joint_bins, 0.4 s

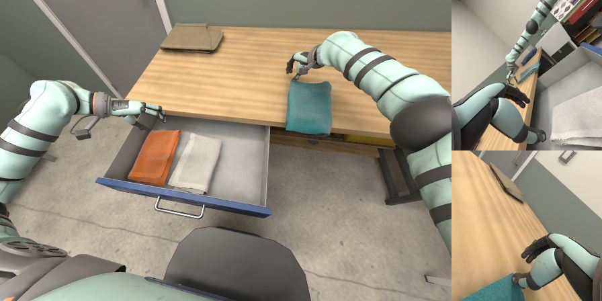R joints 95 31 -71 34 104 -43 3, 798 -114 837, 17 9 -98, 87 45 19, 30, tips 12 18 104, 18 60 105, 3 61 105. L joints 10 70 14 113 134 -74 -27, 455 312 871, 15 -30 -94, -42 84 -34, 53, tips 13 -6 105, 18 -72 105, 4 -72 105. Torso joints 141. Base. Head 12 46. Camera 207 18 1230, 47 14 -87, 19 -98 -5

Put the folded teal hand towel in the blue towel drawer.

138 149 100 166 100 154 180 110 129 126 128 128 130 128 128 129 128 128 128 128 128 128 128 128 169 128 128 128 128 128 128 128 128 128 129 128 128 128 128 128
